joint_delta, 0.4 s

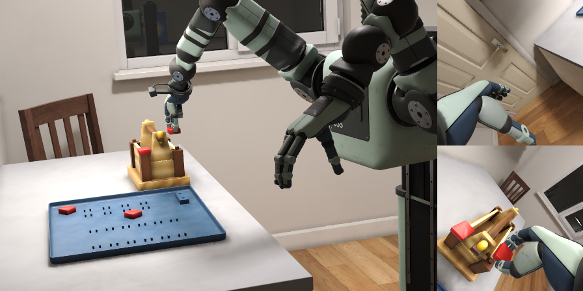R joints 135 4 -66 115 -11 -10 55, 298 -604 168, 1 -3 -100, -14 -99 3, 27, tips 13 19 104, 20 58 105, 5 58 105, -8 36 47. L joints 156 -13 -59 120 -56 -13 -13, 437 352 266, 0 0 -100, -100 0 0, 81, tips 13 10 103, 18 -89 104, 3 -89 105, -11 -90 102. Torso joints 683. Base. Camera 974 1257 554, -39 -90 -22, -91 41 -7

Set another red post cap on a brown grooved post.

R466527528503513544522486t502521494i499490497m499490497r500500500 L500500500501500500499500 B500500500
